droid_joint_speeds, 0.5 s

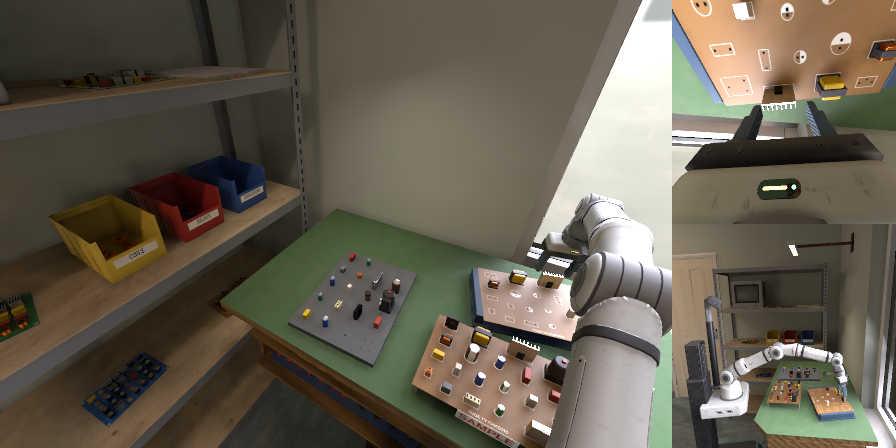R joints 19 57 45 5 66 -19, 796 -232 102, 21 1 -98, 2 100 1, 64. Torso joints 407. Base. Camera 10 176 659, 80 25 -54, 30 -96 0

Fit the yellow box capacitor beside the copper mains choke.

[-0.28, -0.50, 0.81, -0.08, -0.27, 0.36, 0.42, 0.000, 0.000, 0.000, 0.000]
